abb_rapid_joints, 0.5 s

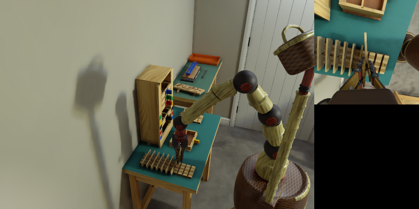R joints -26 19 9 110 1 41 85, 497 236 81, -1 1 -100, -86 -51 0, 5. Torso joints 70. Base. Camera -131 1192 1268, 53 -64 -56, -78 -62 -3
MoveAbsJ [-26.4,19.5,9.5,110.5,0.8,40.6,85.3], vmax, fine, tool0;
g_MoveTo 4.9;
Set_torso [70.1];
Set_base [0.0,0.0,0.0];

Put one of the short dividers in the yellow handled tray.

MoveAbsJ [-19.8,19.2,10.0,110.4,0.3,40.5,58.3], vmax, fine, tool0;
g_MoveTo 0.0;
Set_base [-0.2,0.2,0.0];
